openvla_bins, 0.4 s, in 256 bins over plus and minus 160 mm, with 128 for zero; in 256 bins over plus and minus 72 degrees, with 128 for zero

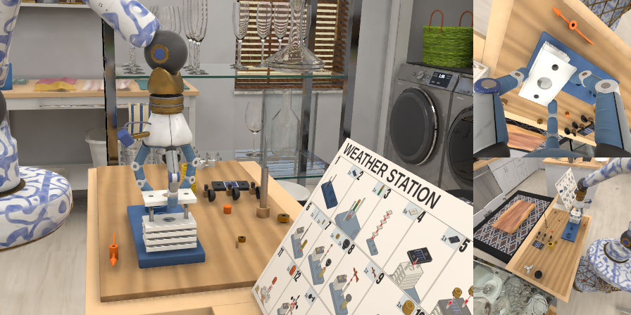R -126 62 971, -2 96 27, -28 -26 92, 68, tips 0 -49 146, 32 20 146, -33 20 146. Base. Camera 1336, 3 -96 -27

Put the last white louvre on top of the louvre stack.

127 140 131 128 128 128 94 128 128 128 128 128 128 128 128 128 128 128 128
